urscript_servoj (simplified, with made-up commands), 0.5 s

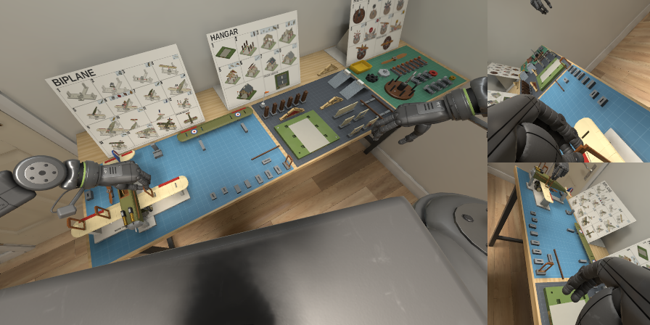R joints 72 114 -81 112 129 -66 -72, 301 -449 1045, 0 0 -100, 50 87 -1, 50, tips 13 8 104, 20 70 105, 5 70 105, -8 34 55, -18 33 50. L joints 47 84 -70 125 109 -43 -57, 352 230 943, 2 -10 -99, -18 98 -10, 0, tips 13 -32 103, 20 -45 105, 6 -44 105, -8 -35 47, -18 -35 43. Torso joints 773. Base. Head -12 62. Camera 114 -14 1424, 46 -10 -88, -22 -98 0
right: servoj([1.2639, 1.9940, -1.4126, 1.9634, 2.2541, -1.1497, -1.2556])
right: rq_move(97)
right: set_thumb([0.013, 0.008, 0.104])
right: set_index([0.020, 0.070, 0.105])
right: set_middle([0.005, 0.070, 0.105])
right: set_ring([-0.008, 0.034, 0.055])
right: set_little([-0.018, 0.033, 0.050])
left: servoj([0.8216, 1.4670, -1.2301, 2.1838, 1.9022, -0.7489, -0.9926])
left: rq_move(255)
left: set_thumb([0.013, -0.032, 0.103])
left: set_index([0.020, -0.045, 0.105])
left: set_middle([0.006, -0.044, 0.105])
left: set_ring([-0.008, -0.035, 0.047])
left: set_little([-0.018, -0.035, 0.043])
set_torso([0.773])
set_base([0.000, 0.000, 0.0000])
set_head([-0.2172, 1.0778])

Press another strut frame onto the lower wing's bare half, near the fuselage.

right: rq_move(96)
right: set_index([0.019, 0.071, 0.105])
left: servoj([0.7987, 1.4664, -1.2420, 2.1734, 1.9159, -0.7066, -1.0190])
left: set_thumb([0.013, -0.039, 0.101])
left: set_index([0.019, -0.041, 0.103])
left: set_middle([0.005, -0.038, 0.102])
left: set_ring([-0.009, -0.036, 0.047])
set_base([0.000, 0.000, 0.0001])
